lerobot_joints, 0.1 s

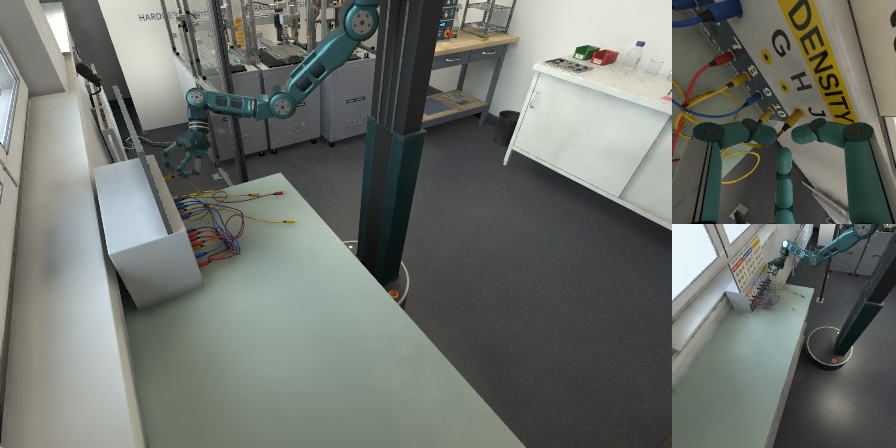R joints 21 40 62 38 -95 33, 682 -128 144, 67 -2 -75, 35 -87 34, 20, tips 0 -18 136, 16 9 136, -16 9 136. Torso joints 789. Base. Camera 770 1008 792, -41 -65 -64, -86 52 2
{"j1.pos": 21.4, "j2.pos": 39.6, "j3.pos": 61.8, "j4.pos": 38.0, "j5.pos": -95.3, "j6.pos": 32.7, "grip.pos": 14, "thumb_x.pos": 0.0, "thumb_y.pos": -18.3, "thumb_z.pos": 136.4, "index_x.pos": 15.8, "index_y.pos": 9.2, "index_z.pos": 136.5, "middle_x.pos": -15.9, "middle_y.pos": 9.2, "middle_z.pos": 136.3, "t1.pos": 789.1, "forward.pos": 0.0, "left.pos": 0.0, "turn_left.pos": 0.0}

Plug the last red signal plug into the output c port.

{"j1.pos": 24.1, "j2.pos": 35.9, "j3.pos": 68.9, "j4.pos": 39.5, "j5.pos": -101.4, "j6.pos": 23.0, "grip.pos": 13, "thumb_x.pos": 0.0, "thumb_y.pos": -18.2, "thumb_z.pos": 136.4, "index_x.pos": 15.9, "index_y.pos": 9.9, "index_z.pos": 136.9, "middle_x.pos": -15.5, "middle_y.pos": 9.5, "middle_z.pos": 136.3, "t1.pos": 789.0, "forward.pos": 0.0, "left.pos": 0.0, "turn_left.pos": 0.0}
